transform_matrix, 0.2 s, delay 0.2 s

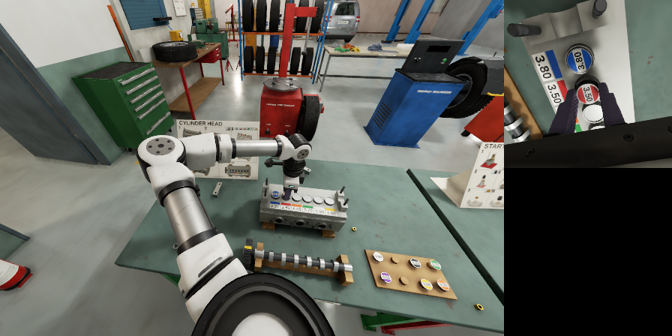R 677 -67 945, 0 0 -100, 100 -1 0, 29. Base. Camera 251 12 1477, 71 10 -69, 14 -99 0
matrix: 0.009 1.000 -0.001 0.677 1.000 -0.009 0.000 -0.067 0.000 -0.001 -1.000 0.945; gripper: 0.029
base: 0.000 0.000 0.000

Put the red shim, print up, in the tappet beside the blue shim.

matrix: 0.009 1.000 -0.001 0.677 1.000 -0.009 0.000 -0.067 0.000 -0.001 -1.000 0.939; gripper: 0.000
